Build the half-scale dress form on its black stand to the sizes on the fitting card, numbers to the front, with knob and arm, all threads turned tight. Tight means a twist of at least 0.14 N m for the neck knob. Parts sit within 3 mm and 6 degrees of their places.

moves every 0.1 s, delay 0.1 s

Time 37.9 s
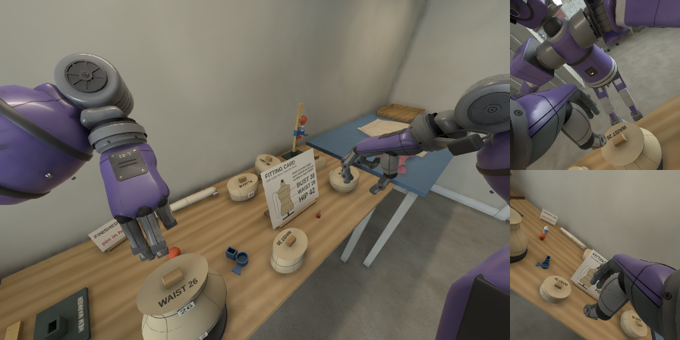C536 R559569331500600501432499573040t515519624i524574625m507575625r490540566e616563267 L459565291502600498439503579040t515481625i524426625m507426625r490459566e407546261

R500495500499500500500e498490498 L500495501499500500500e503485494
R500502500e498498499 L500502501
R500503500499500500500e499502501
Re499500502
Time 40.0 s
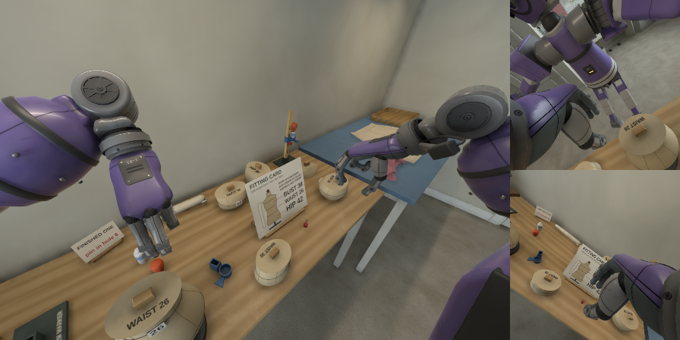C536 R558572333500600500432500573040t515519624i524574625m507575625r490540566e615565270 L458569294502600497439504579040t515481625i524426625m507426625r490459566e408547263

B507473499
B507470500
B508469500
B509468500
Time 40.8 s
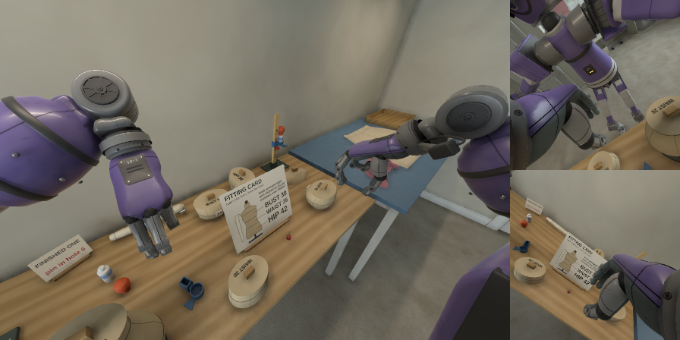C536 R558572333500600500432500573040t515519624i524574625m507575625r490540566e616565270 L458569294502600497439504579040t515481625i524426625m507426625r490459566e408547263

B509463500
B510461499
B511460499
B511460500
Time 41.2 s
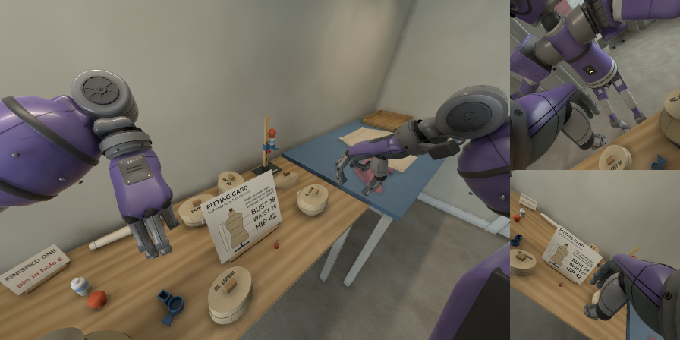C536 R558572333500600500432500573040t515519624i524574625m507575625r490540566e616565270 L458569294502600497439504579040t515481625i524426625m507426625r490459566e408547263

B511459500
B510459500
B510458500
B511458500
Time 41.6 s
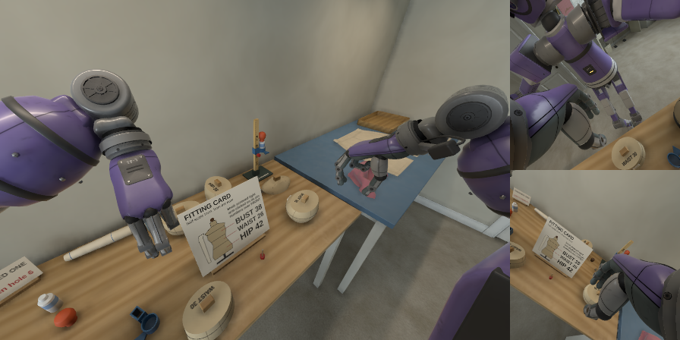C536 R558572333500600500432500573040t515519624i524574625m507575625r490540566e616565270 L458569294502600497439504579040t515481625i524426625m507426625r490459566e408547263

B511457500
B511457499
B511456499
B511457500
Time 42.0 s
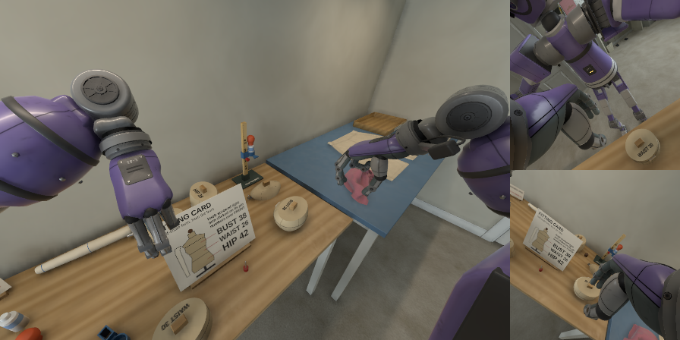C536 R558572333500600500432500573040t515519624i524574625m507575625r490540566e616565270 L458569294502600497439504579040t515481625i524426625m507426625r490459566e408547263

B511456500
B512457500
B512457500
B511458500
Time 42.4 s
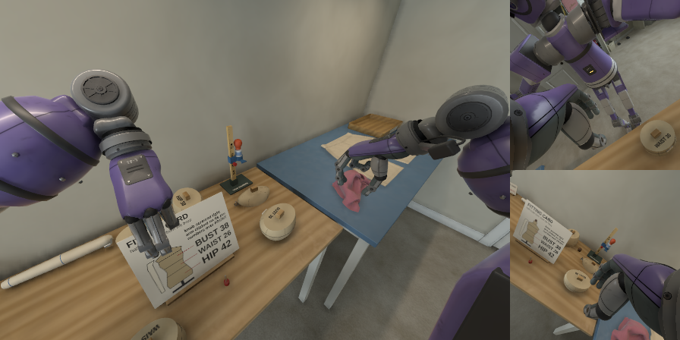C536 R558572333500600500432500573040t515519624i524574625m507575625r490540566e615565270 L458569294502600497439504579040t515481625i524426625m507426625r490459566e408547263

B510458500
B510459499
B510460499
B511460500
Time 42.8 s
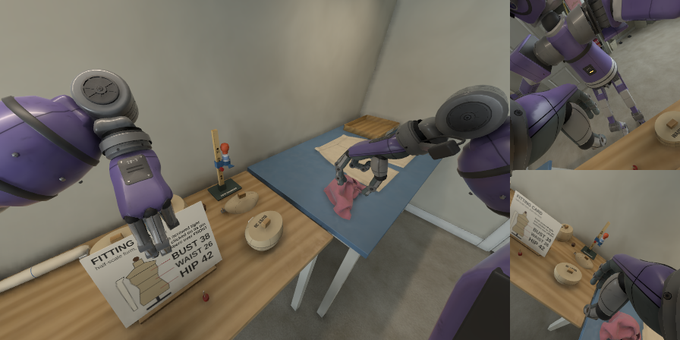C536 R558572333500600500432500573040t515519624i524574625m507575625r490540566e615565270 L458569294502600497439504579040t515481625i524426625m507426625r490459566e408547263

B511460500
B510461500
B509463500
B509463500
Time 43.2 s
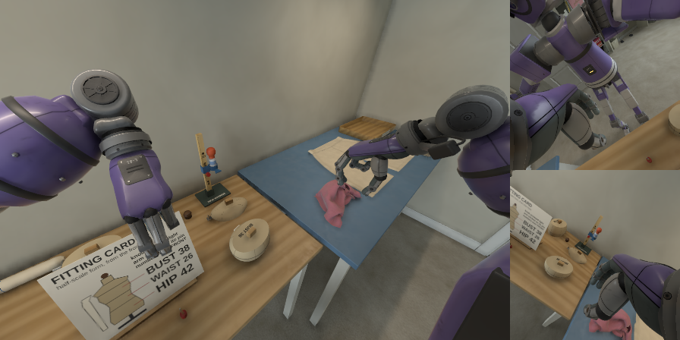C536 R558572333500600500432500573040t515519624i524574625m507575625r490540566e615565270 L458569294502600497439504579040t515481625i524426625m507426625r490459566e408547263

B509465500
B509466500
B509467500
B508469499
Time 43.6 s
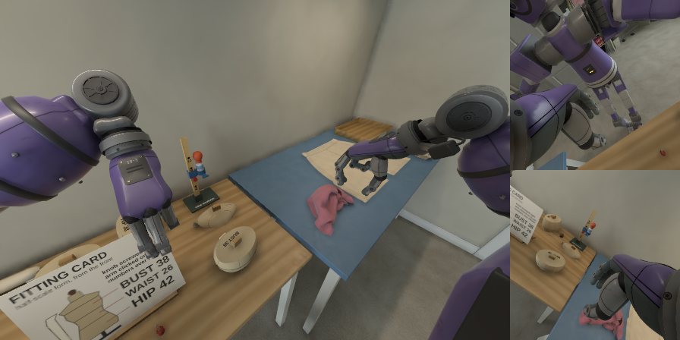C536 R558572333500600500432500573040t515519624i524574625m507575625r490540566e615565270 L458569294502600497439504579040t515481625i524426625m507426625r490459566e408547263

B508470499
B507472500
B507473500
B507474500
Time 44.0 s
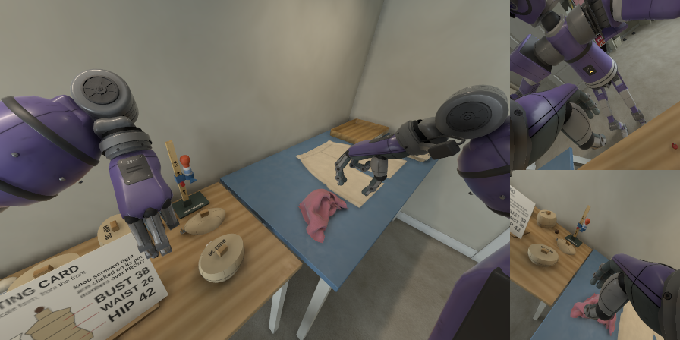C536 R558572333500600500432500573040t515519624i524574625m507575625r490540566e615565270 L458569294502600497439504579040t515481625i524426625m507426625r490459566e407547263

B506476500
B505478500
B505480500
B505481500
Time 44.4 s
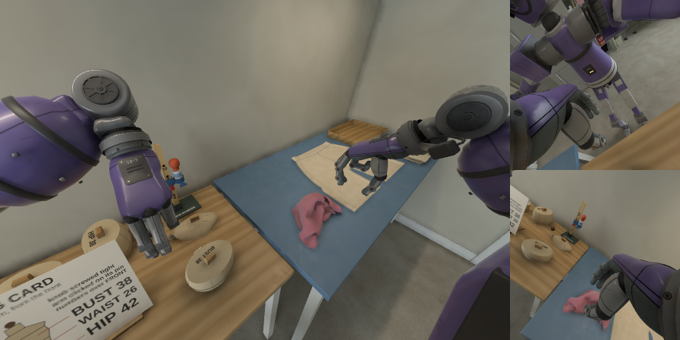C536 R558572333500600500432500573040t515519624i524574625m507575625r490540566e615565270 L458569294502600497439504579040t515481625i524426625m507426625r490459566e407547262

B505483500
B504485500
B504487500
B503489500
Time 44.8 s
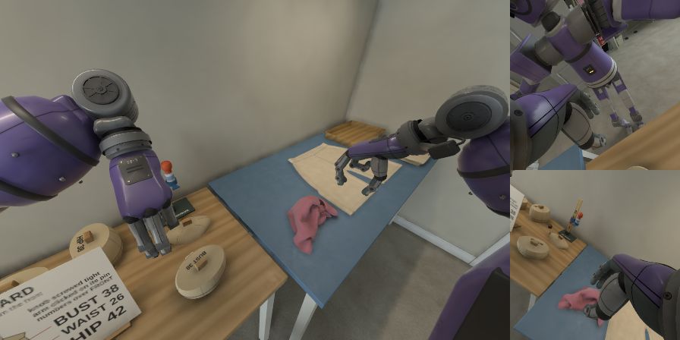C536 R558572333500600500432500573040t515519624i524574625m507575625r490540566e614565269 L458569294502600497439504579040t515481625i524426625m507426625r490459566e407547262

B502491500
B502492500
B501494500
hold
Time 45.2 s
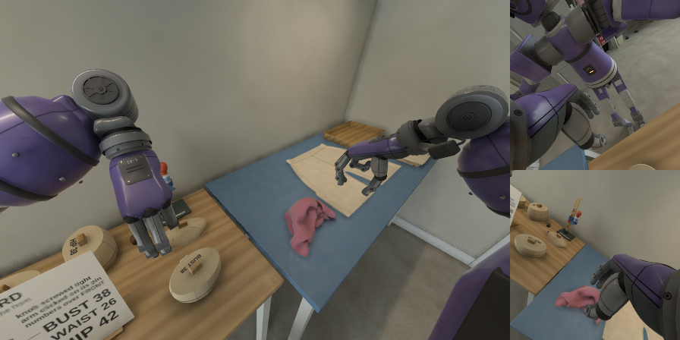C536 R558572333500600500432500573040t515519624i524574625m507575625r490540566e614565269 L458569294502600497439504579040t515481625i524426625m507426625r490459566e407547262

hold
hold
hold
hold
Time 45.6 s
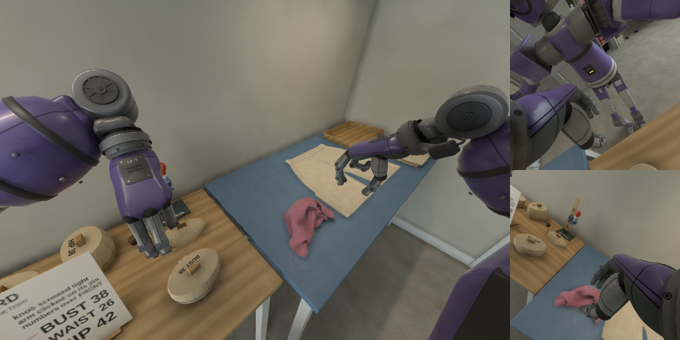C536 R558572333500600500432500573040t515519624i524574625m507575625r490540566e614565269 L458569294502600497439504579040t515481625i524426625m507426625r490459566e407547262

hold
L499510505e499499499
L498523511501499499500e497499498
L496539519503496496500e493498494
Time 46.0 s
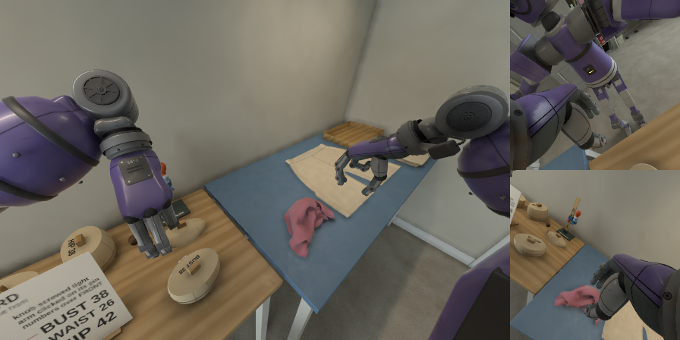C536 R558572333500600500432500573040t515519624i524574625m507575625r490540566e614565269 L457572295502600497439504579040t515481625i524426625m507426625r490459566e406547262

L494550526506493493500e492503492
L492556529509490491500e493515490
L492558530511489490500e495527489
L493557528512489490500e498534488
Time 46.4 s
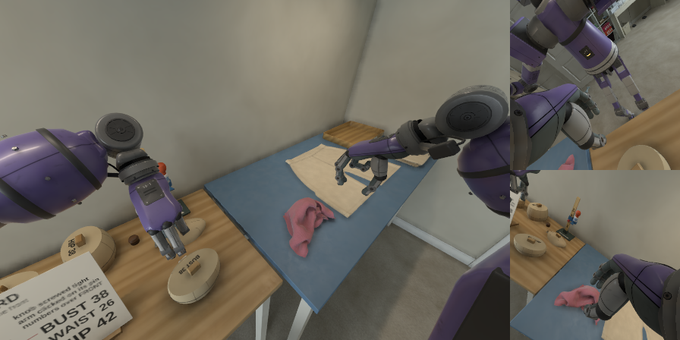C536 R558572333500600500432500573040t515519624i524574625m507575625r490540566e614565269 L455592306512599506431504573040t515481625i524426625m507426625r490459566e404552258

L494559526511489491500e501537488
L495560520509491493500e505534491
L497559514507494496500e508530494
L498547508504497498500e508521497
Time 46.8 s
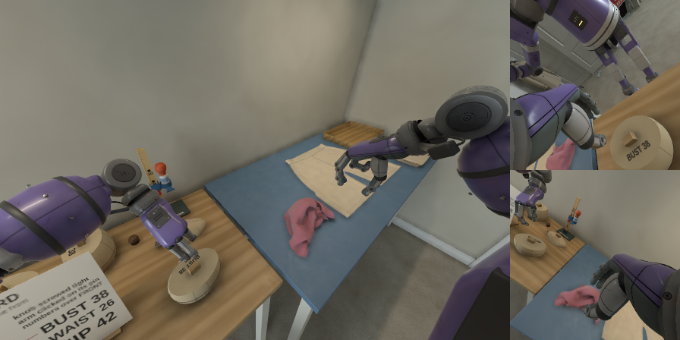C536 R558572333500600500432500573040t515519624i524574625m507575625r490540566e614565269 L453616316521595522422503563040t515481625i524426625m507426625r490459566e406566255

L500532503e507514499
L500515501
hold
L500501499
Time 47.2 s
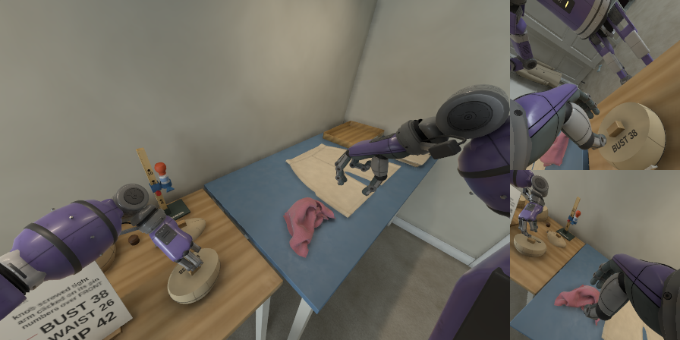C536 R558572333500600500432500573040t515519624i524574625m507575625r490540566e614565269 L453627317522595524421502562040t515481625i524426625m507426625r490459566e408569255

hold
L500501500t500496500i500501501m500502501
L500507500i500504501m500504501
L500515500t500495499i500501500m500501500
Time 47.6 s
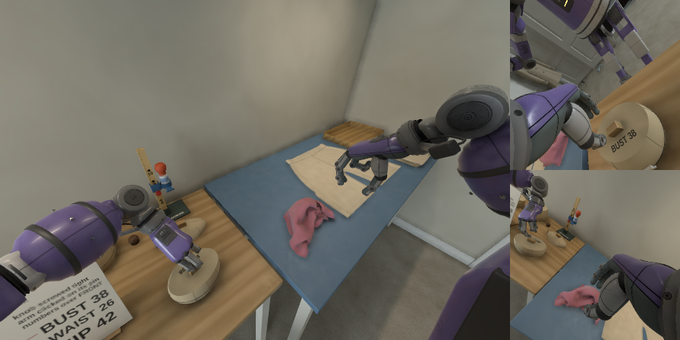C536 R558572333500600500432500573040t515519624i524574625m507575625r490540566e614565269 L453627317521595524421502562038t515479625i524426626m507427625r490459566e408570255

L501523499t501484496i499508498m499507497r500500498
L500526500501499500500t500499500i500501500m500501500r500501500
L500523499t500504501
L500516500r500500501
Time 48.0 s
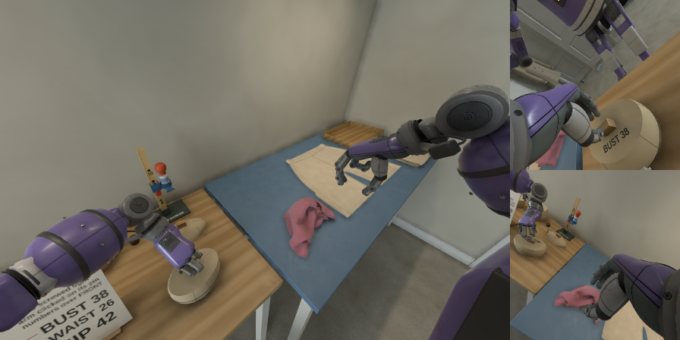C536 R558572333500600500432500573040t515519624i524574625m507575625r490540566e614565269 L453637317521595525421502561025t515471623i523431625m506431625r490460565e411574254

L500508500
hold
hold
hold
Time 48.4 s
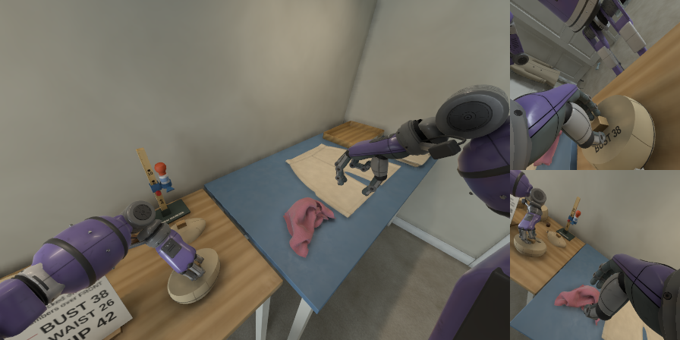C536 R558572333500600500432500573040t515519624i524574625m507575625r490540566e614565269 L453640317521594525421501561032t515477624i524430626m507430626r490460566e412575255

Lt500496500i500504500m500503500
Lt500491500i500509500m500509500
Lt500496499i500503499m500502499
Lt501484496i499508498m499508497r500500498
Lt500497500i500505500m500505500r500500501
